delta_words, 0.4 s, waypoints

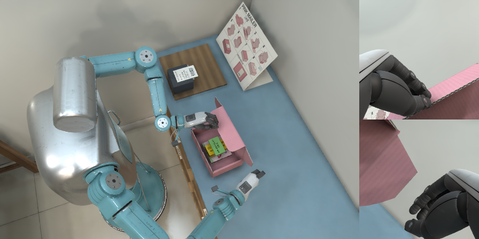R 274 1211 326, 53 72 44, 56 -69 46, 10, tips 15 34 124, 21 59 126, 4 59 125. L 105 1126 519, 77 63 -4, -62 74 -27, 0, tips 15 -41 124, 21 -50 125, 4 -50 126. Base. Camera 1354, -4 90 44, 100 4 0

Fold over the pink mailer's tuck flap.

R right 0 open 1t500499500i500500500m500500500 L left 13 up 19 tipaway 1 tipright 2t501493497i500505498m500504498 B500500500
